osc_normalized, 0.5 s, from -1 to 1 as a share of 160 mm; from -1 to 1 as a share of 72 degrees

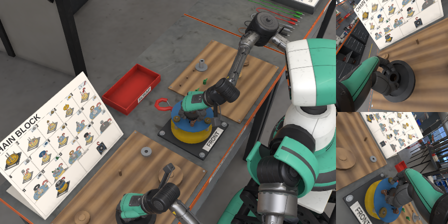R 406 115 1024, 8 -19 -98, 93 38 0, 23, tips 15 20 124, 16 73 126, 6 43 75, -10 40 66, -21 39 60. L 375 492 964, 0 -1 -100, -95 -32 0, 33, tips 15 -22 124, 24 -70 125, 4 -70 125, -10 -43 56, -22 -41 51. Base. Camera 23 837 2048, 35 -53 -77, -83 -56 0

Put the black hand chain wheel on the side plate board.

[0.000, 0.000, 0.000, 0.000, 0.000, 0.000, 0.53, 0.000, 0.000, 0.000, 0.000, 0.000, 0.000, 0.000, 0.000, 0.000, 0.000, 0.000, 0.000, 0.000, 0.000, 0.000, -0.001, -0.002, -0.149, 0.000, 0.000, 0.000, 0.63, -0.009, 0.002, 0.000, 0.000, 0.000, 0.000, 0.000, 0.000, 0.000, 0.000, 0.000, 0.000, 0.000, 0.000, 0.000, 0.000, 0.000, 0.000]
